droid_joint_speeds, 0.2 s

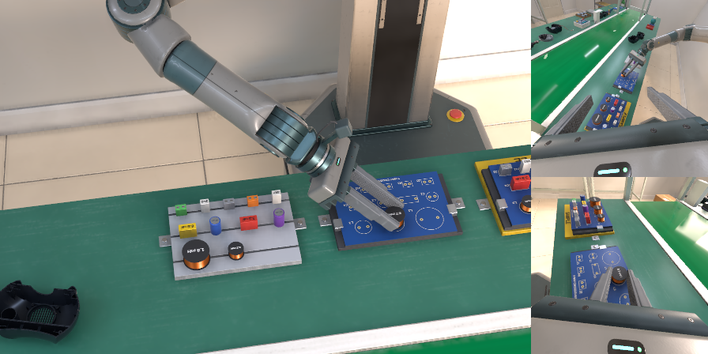R joints 55 60 -79 105 -81 30 -40, 603 -194 42, 32 72 -62, 91 -41 0, 33. L joints 43 46 -14 119 -80 85 -1, 547 190 312, 19 -79 -58, -86 -42 29, 128. Torso joints 666. Base. Camera 1511 -536 1306, -63 8 -77, 15 99 -2

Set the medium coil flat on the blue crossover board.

[-0.03, -0.01, 0.00, -0.03, 0.01, -0.02, -0.04, 1.00, 0.00, 0.00, 0.00, 0.00, 0.00, 0.00, 0.00, 0.00, 0.000, 0.000, 0.000, 0.00]
